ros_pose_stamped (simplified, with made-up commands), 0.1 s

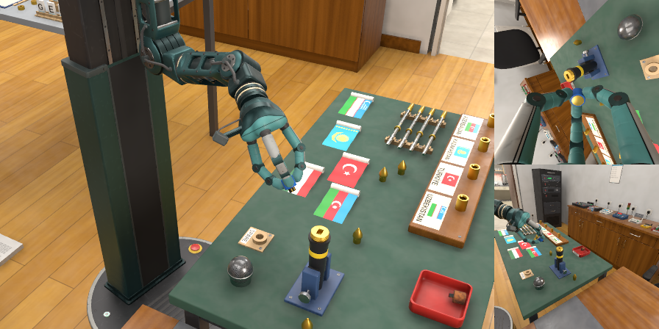R 524 -100 219, 65 -12 -75, -48 70 -53, 18, tips 0 -16 153, 17 10 152, -14 8 152. Camera 1041 -802 870, -54 61 -58, 75 66 -1
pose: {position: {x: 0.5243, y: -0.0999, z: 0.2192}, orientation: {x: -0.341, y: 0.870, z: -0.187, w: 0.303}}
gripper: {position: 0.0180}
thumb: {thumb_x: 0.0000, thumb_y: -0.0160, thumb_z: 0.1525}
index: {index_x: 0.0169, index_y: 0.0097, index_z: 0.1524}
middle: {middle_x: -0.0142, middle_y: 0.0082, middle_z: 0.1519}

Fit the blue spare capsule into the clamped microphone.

pose: {position: {x: 0.5427, y: -0.1039, z: 0.2203}, orientation: {x: -0.372, y: 0.877, z: -0.168, w: 0.255}}
gripper: {position: 0.0031}
thumb: {thumb_x: 0.0000, thumb_y: -0.0047, thumb_z: 0.1474}
index: {index_x: 0.0019, index_y: -0.0003, index_z: 0.1434}
middle: {middle_x: -0.0011, middle_y: 0.0021, middle_z: 0.1447}
